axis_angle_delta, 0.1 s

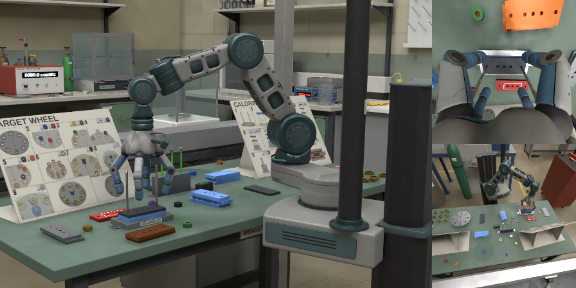R 493 226 952, 0 0 -100, 86 52 0, 100, tips 0 -59 157, 59 0 157, 0 60 157, -59 0 157. Base. Camera -549 1473 1342, 54 -83 -16, -84 -55 1

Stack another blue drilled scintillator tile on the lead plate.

position: 0.0 0.0 5.3; rotation: -0.78 0.58 0.24 0.2; thumb: 0.0 -0.1 0.0; index: 0.0 0.0 0.0; middle: 0.0 0.0 0.0; ring: 0.0 0.0 0.0
base: 0.0 0.0 0.0
